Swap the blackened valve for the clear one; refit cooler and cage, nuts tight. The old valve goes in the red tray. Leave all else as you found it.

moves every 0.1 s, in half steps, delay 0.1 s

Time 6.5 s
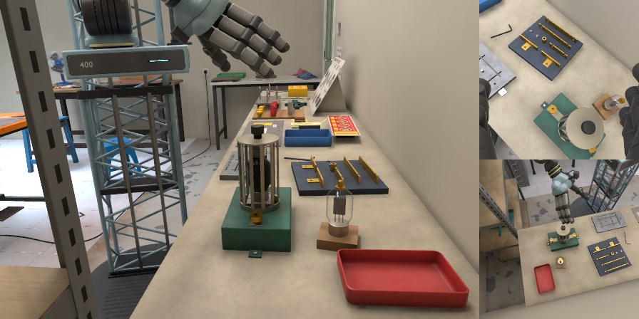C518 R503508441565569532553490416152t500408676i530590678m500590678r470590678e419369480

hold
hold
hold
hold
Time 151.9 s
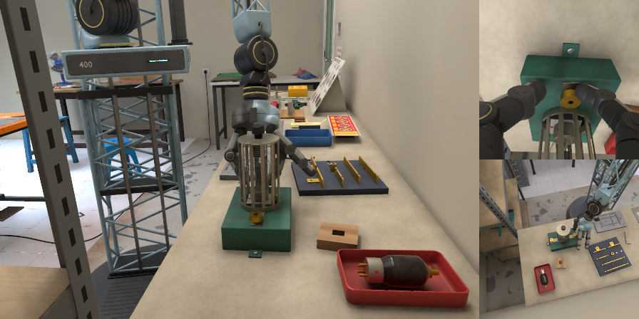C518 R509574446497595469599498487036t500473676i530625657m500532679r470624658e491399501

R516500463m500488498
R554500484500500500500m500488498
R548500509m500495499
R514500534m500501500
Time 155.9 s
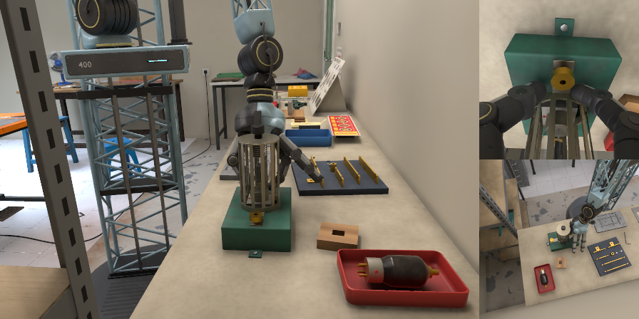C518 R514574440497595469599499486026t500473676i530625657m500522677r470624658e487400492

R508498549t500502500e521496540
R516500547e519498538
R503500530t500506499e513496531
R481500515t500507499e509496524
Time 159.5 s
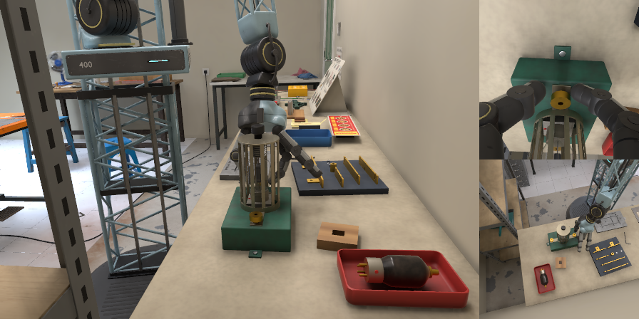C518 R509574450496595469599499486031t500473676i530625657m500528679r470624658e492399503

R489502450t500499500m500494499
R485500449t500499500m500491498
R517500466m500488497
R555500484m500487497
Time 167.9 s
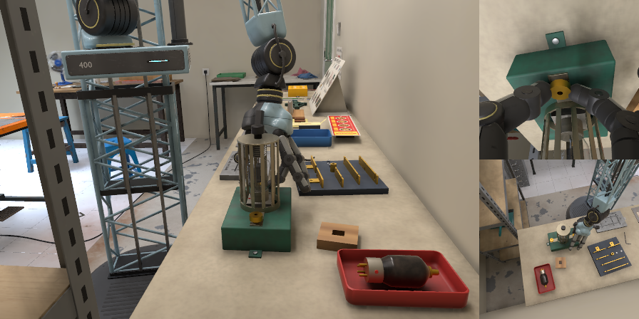C518 R512575444486595470590500457017t500480675i530595676m500520677r470605672e487402491

hold
R501498503
hold
R501498503501508498500
R504498501501522498500
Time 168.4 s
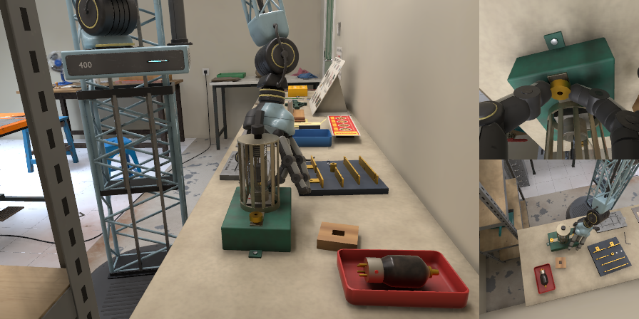C518 R512575444485595471589500455017t500480675i530595676m500520677r470605672e487402490

R504498501500534500500
R504498501500540500500m500460478r500503498
R504498501500534500500
R502498501500520500500
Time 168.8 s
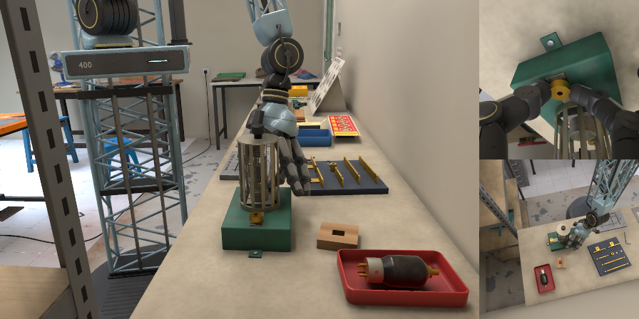C518 R512575445480595475577500436017t500480675i530595676m500520677r470605672e487403487

hold
R502498501
hold
R502498501500504500500t500518492m500474489r500502499
Rt500503499m500495499r500501500
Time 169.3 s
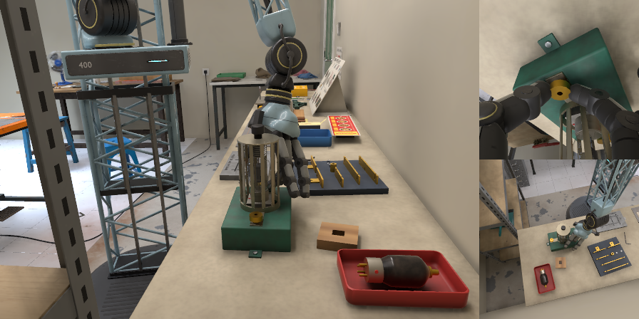C518 R512575444479595476574500433017t500479675i530595676m500520677r470605672e487404487

Rt500499500m500500501
R500500500m500501500
Rt500500499
Rm500501499
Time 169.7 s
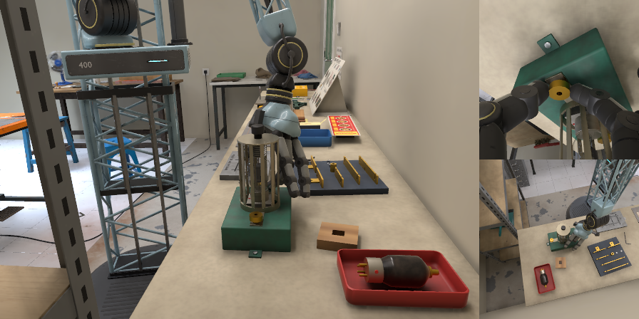C518 R512575445478595477573500432023t500476676i530595676m500522677r470605672e487404487

Rt500497499i500502499m500504499r500502499
R500498500t500493500i500514492m500506500r500509494
R500488500500498500500t500494500i500515492m500504501
R501466504497494501500t500493500i500519489m500506501r500512491
R500440515492486506500t500493501i500515490m500508501r500511491e484456531
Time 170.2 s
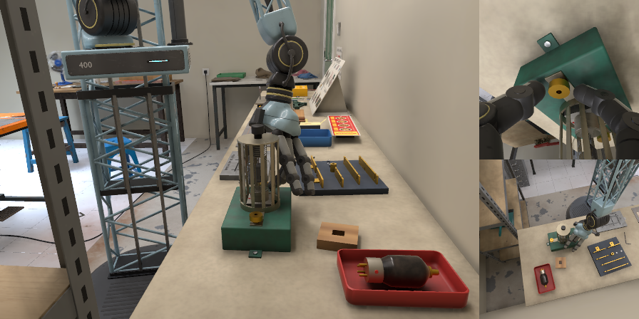C518 R512572445478595476574500433034t500470675i530610668m500528678r470613666e486401488

R502416532484468512500t500491500i500512491m500510500r500509492e480440550
R503404543476452517500t500489500i500508493m500511500r500508493e474432561
R504400547469446517500t500488500i500505495m500512500r500508493e476432576
R502402547466446514500t500489500i500503497m500510500r500508493e480432594
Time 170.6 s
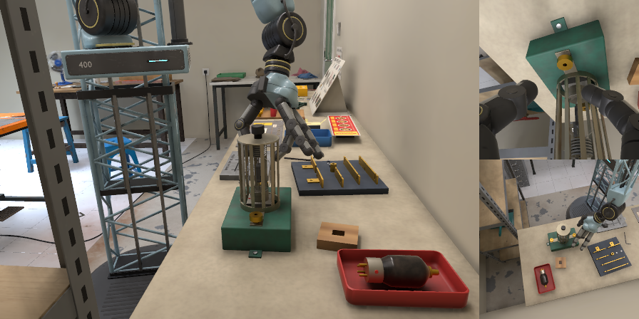C518 R513553452480587455591499458057t500460676i530622659m500540678r470620661e480388500

R501414542472452510500i500502498m500505500r500505496e487442605
R500432534477462507500m500502500r500503497e490456591
R500458521484476505500r500501499e494476557
Re499492523
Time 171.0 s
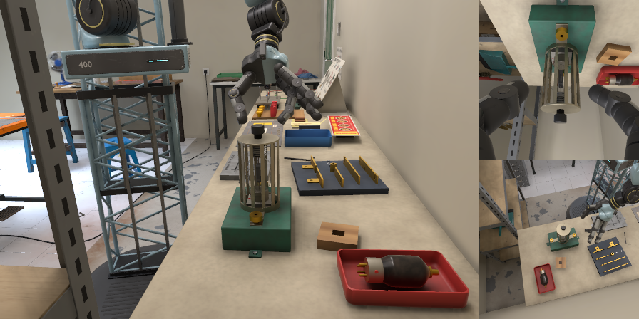C518 R514538459491577437599499485069t500453676i530624657m500545678r470625657e478378518

R500498500i500501500
hold
hold
hold
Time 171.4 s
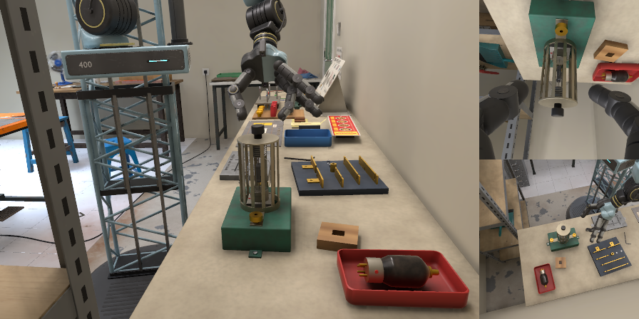C518 R514538459491577436599499486069t500452676i530625656m500545678r470625657e478378519

hold
hold
hold
hold
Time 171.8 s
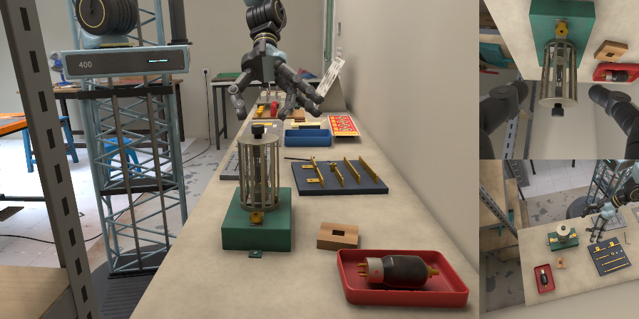C518 R514538459491577436599499486069t500452676i530625657m500545678r470625657e478378519

hold
hold
hold
hold
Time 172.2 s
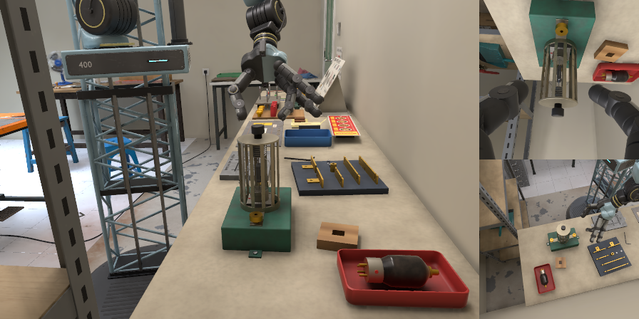C518 R514538459491577436599499485069t500452676i530625657m500545678r470625657e478378519

done
